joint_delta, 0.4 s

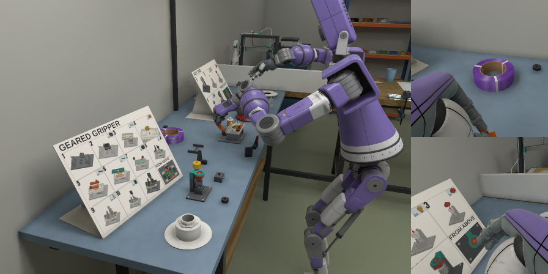R joints 108 87 -84 131 -142 76 -44, 497 -371 226, 66 24 -71, 34 -94 0, 83, tips 15 -2 124, 24 95 125, 7 96 125, -10 40 66. L joints 74 24 -58 105 17 -97 106, 573 57 94, 29 -31 -91, -74 -67 0, 0, tips 15 -37 124, 17 -54 126, 6 -44 67, -10 -41 59. Torso joints 472. Base. Camera 162 1513 657, 28 -87 -39, -95 -31 0

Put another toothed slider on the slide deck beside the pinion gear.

R500500500500500500500499t500500500i500500500m500500500r500500499 L503527505546576590374500t502495499i501504499m500500500r500500500 B500500500
